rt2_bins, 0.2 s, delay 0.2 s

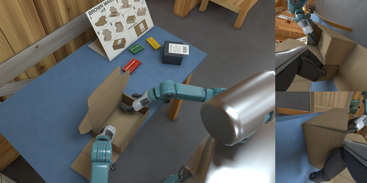R 552 -70 858, 81 -3 -59, -2 100 -8, 60, tips 15 7 124, 21 82 126, 4 82 125. L 512 156 883, 53 9 -84, -18 98 0, 0, tips 13 -40 124, 18 -52 125, 4 -52 125. Base. Camera 151 387 1823, 35 -45 -82, -77 -64 3

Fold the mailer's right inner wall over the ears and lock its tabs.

0 128 128 124 128 128 128 104 128 129 128 128 128 128 128 128 128 128 128 128 128 128 128 255 128 128 128 128 128 128 128 130 127 128 128 128
